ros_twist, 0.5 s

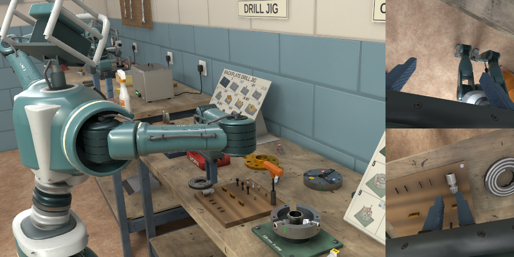R 415 -132 74, 0 0 -100, 20 98 0, 22. L 269 318 311, 0 0 -100, 0 -100 0, 110. Base. Camera -267 -1118 628, 51 80 -31, 83 -55 -7

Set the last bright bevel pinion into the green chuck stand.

right_twist: {linear: {x: -0.002, y: 0.012, z: -0.038}, angular: {x: -0.01, y: 0.00, z: 0.04}}
right_gripper: {position: 0.022}
left_twist: {linear: {x: 0.000, y: 0.000, z: 0.000}, angular: {x: 0.00, y: 0.00, z: 0.00}}
left_gripper: {position: 0.110}
cmd_vel: {linear: {x: 0.000, y: 0.000}, angular: {z: 0.000}}
